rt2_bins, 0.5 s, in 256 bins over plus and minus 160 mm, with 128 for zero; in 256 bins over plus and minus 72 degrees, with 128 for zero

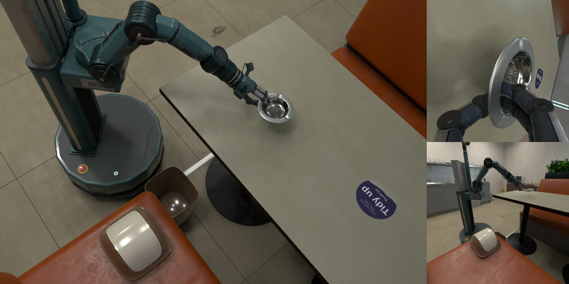R 651 -151 818, 78 -17 -60, 59 -13 80, 0, tips 0 -6 120, 10 6 123, -10 6 123. Camera 489 -858 1847, 2 47 -88, 99 11 8

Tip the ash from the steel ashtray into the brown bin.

0 106 110 129 127 128 124 255 128 128 128 128 128 128 128 128 128
